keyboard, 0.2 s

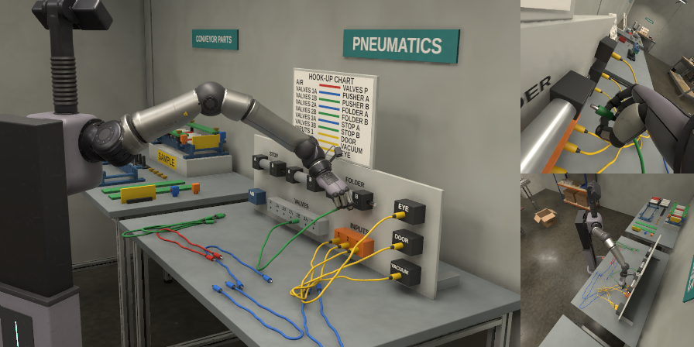R 237 462 1555, 36 92 13, 35 -1 -94, 2, tips 12 27 90, 16 47 92, 5 38 52, -8 36 47. Base. Camera 1488, 0 23 97, 100 -1 0

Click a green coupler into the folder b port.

> d4 w3 x2
